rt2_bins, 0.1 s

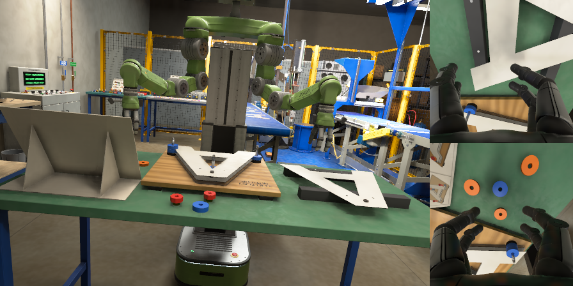R 456 -417 161, 0 0 -100, -91 -42 0, 73, tips 19 -44 146, 18 45 146, -18 44 146, -18 -44 146. L 472 404 162, 0 0 -100, 100 -2 0, 90, tips 18 23 146, 18 -83 143, -18 -84 142, -18 23 146. Base. Camera 1666 -28 402, -98 -1 -21, -3 100 8

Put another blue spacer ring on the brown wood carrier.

0 128 128 122 128 128 128 108 128 128 128 128 128 128 128 128 128 128 128 128 128 128 128 128 128 128 72 128 128 128 128 128 128 128 128 128 128 128 128 128 128 128
